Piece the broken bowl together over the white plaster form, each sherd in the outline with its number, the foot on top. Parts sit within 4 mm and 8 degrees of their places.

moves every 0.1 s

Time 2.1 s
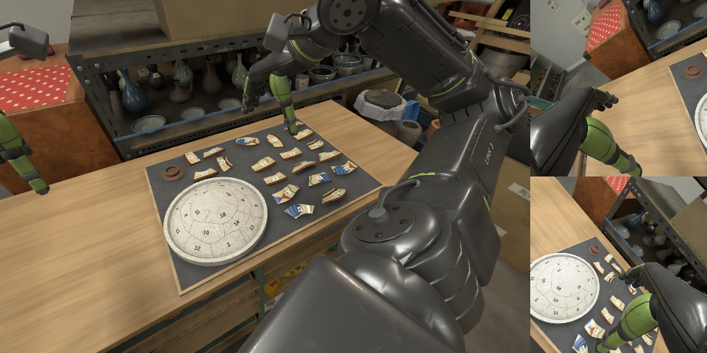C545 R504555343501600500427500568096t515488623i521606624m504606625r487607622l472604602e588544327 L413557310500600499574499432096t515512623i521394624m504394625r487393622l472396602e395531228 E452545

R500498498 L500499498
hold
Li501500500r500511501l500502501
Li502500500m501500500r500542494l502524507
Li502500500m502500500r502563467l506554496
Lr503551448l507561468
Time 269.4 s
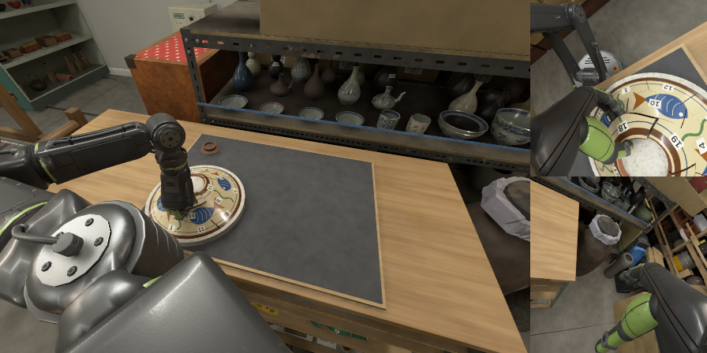C545 R620555216500600499572500569096t515488623i521606624m504606625r487607622l472604602e599544133 L448621343505589546510454588038t515480624i524427625m506427625r490457556l478458551e394558298 E546546

hold
L500500500
hold
hold
L500500500
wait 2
L499500500
hold
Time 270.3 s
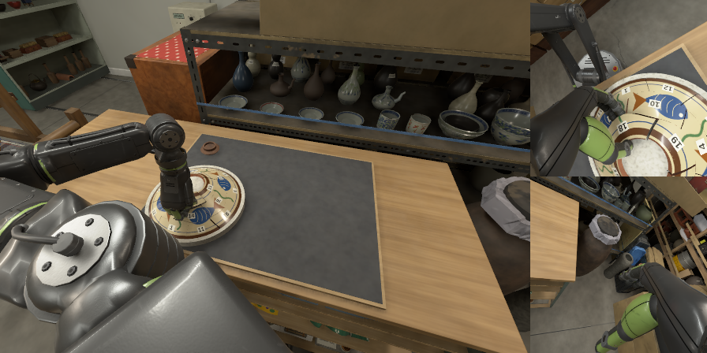C545 R620555216500600499572500569096t515488623i521606624m504606625r487607622l472604602e599544133 L447621343506589546510454588038t515480624i524427625m506427625r490457556l478458551e394558298 E546546

hold
hold
Lt500494499i499503500m500502500
Lt500501500i500501500m500501500
Lt500502500i500498500m500498500
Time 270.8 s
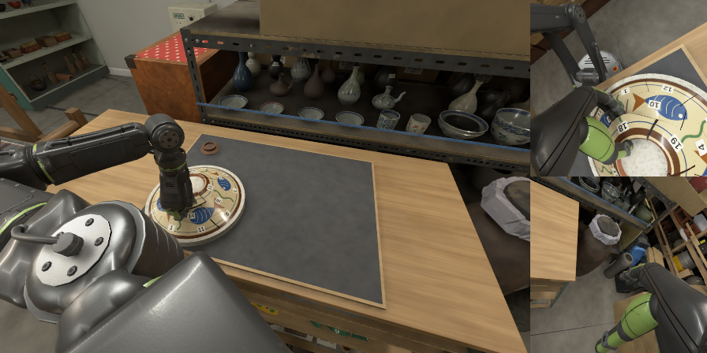C545 R620555216500600499572500569096t515488623i521606624m504606625r487607622l472604602e599544133 L447621343505589546510454588039t515481624i524427625m506426625r490457556l478458551e394558297 E546546

Lt500504500i500496500m500496500
Lt500505500i500493500m500493500r500501502l500501501
Lm500493500r500503503l501503503
Lr500502506l501502505
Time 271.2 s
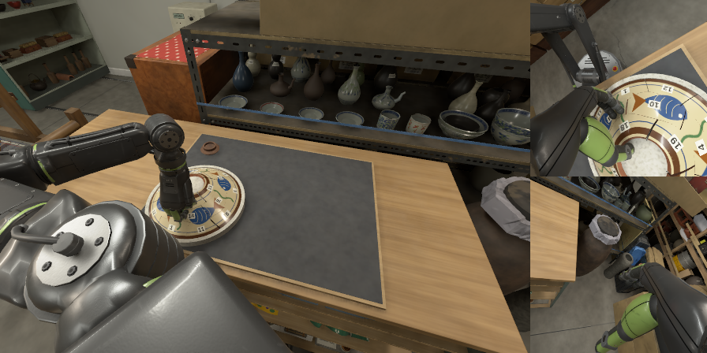C545 R620555216500600499572500569096t515488623i521606624m504606625r487607622l472604602e599544133 L447621343505589546510454588051t515486624i524420625m506420625r490458557l478460552e394558297 E546546

L500499500m500499500r500501504
Ll500500502
L500498499r500500502l500500502
L501497498
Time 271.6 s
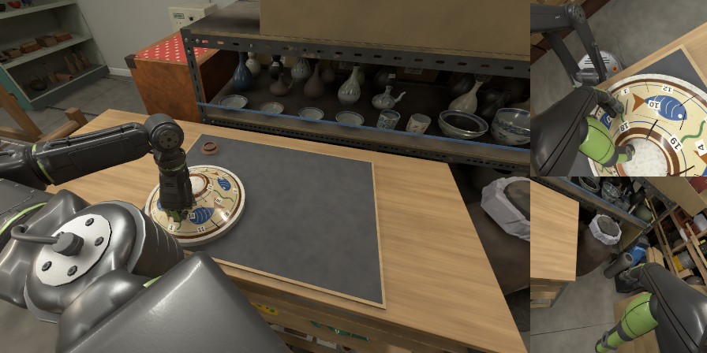C545 R620555216500600499572500569096t515488623i521606624m504606625r487607622l472604602e599544133 L447621343506589546510454588053t515487624i524420625m506419625r490459562l478461556e394558297 E546546

L500496497r500500502
L500492496r500500502l500500502e499503496
L499488493r500500502e498503493
L499486491r500500502e498503492
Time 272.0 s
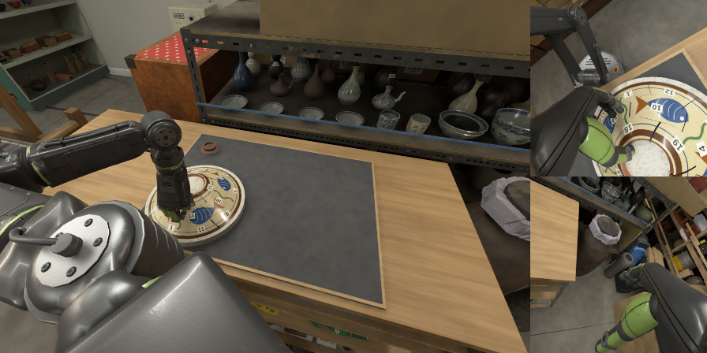C545 R620555216500600499572500569096t515488623i521606624m504606625r487607622l472604602e599544133 L447617340506589546510454588053t515487624i524420625m506419625r490459564l478461558e393559295 E546546

L499485490l501500501e498502492
L500489492
hold
L501499500
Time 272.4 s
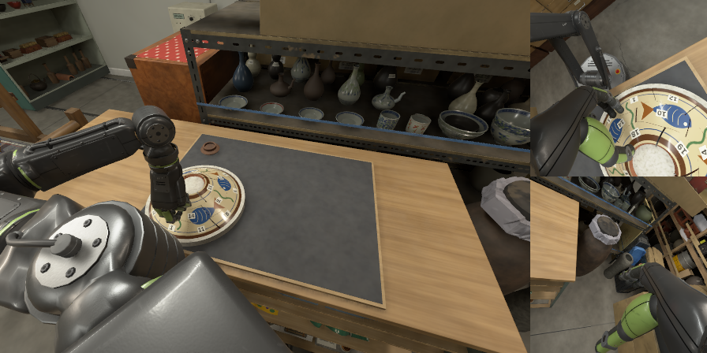C545 R620555216500600499572500569096t515488623i521606624m504606625r487607622l472604602e599543133 L446613337506589546510454588053t515487624i524420625m506419625r490459566l479461559e392560293 E546546

L501499501
hold
L501497501499498500500t500505500i500495500m500496500
L501494502499494500500e500490504
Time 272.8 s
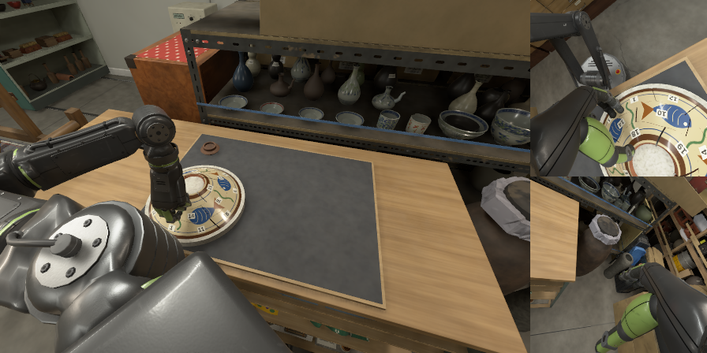C545 R620555216500600499572500569096t515488623i521606624m504606625r487607622l472604602e599543133 L446613337505589545509454588054t515488624i524418625m506418625r490459566l479461559e392560293 E546546

L502488507498486500500
L502484515496476500500
L503483525495470499500
L503486534495468499500
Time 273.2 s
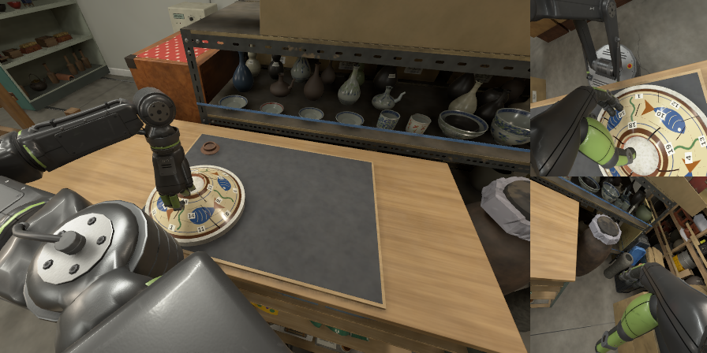C545 R620555216500600499572500569096t515488623i521606624m504606625r487607622l472604602e599544133 L446607343492591540481459589062t515492624i524415625m506415625r490459566l479461559e394556300 E546546

L503490538495468498500
L502494540496469497500
L502497540496469497500e513499522
L502498540496468497500e513499522
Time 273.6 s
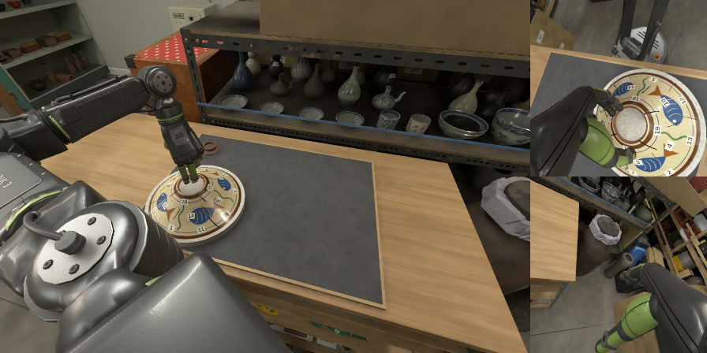C545 R620555216500600499572500569096t515488623i521606624m504606625r487607622l472604602e599543133 L447604359479594526440467573062t515492624i524415625m506415625r490459566l479461559e400554310 E546546

L502499541497468496500e513497520
Re500500500 L501502540498469496500
L501503540498469496500
L500504540499469495500
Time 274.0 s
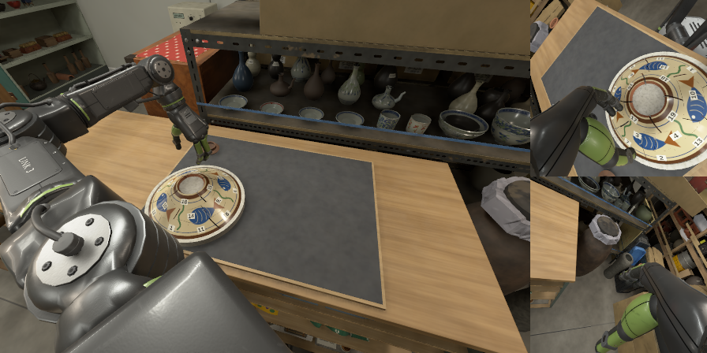C545 R620555216500600499572500569096t515488623i521606624m504606625r487607622l472604602e599543133 L447605376476597509411474538062t515492624i524415625m506415625r490459566l479461559e406553319 E546546

L500505540500469495500
L500505539500468495500
L500506539500468495500
L500508539501468495500
